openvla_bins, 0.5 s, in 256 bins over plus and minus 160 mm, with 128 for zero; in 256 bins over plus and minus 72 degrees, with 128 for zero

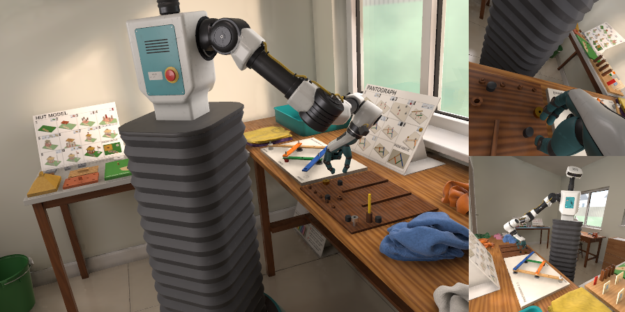R 375 48 1424, 12 93 34, -96 2 29, 25, tips 15 27 125, 24 67 126, 6 67 125, -10 40 66, -21 39 60. Base. Camera 634, -12 -93 -34

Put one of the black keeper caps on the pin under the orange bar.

132 154 131 128 128 127 61 128 131 128 128 126 128 128 126 128 128 128 128 128 128 128 128 128 128
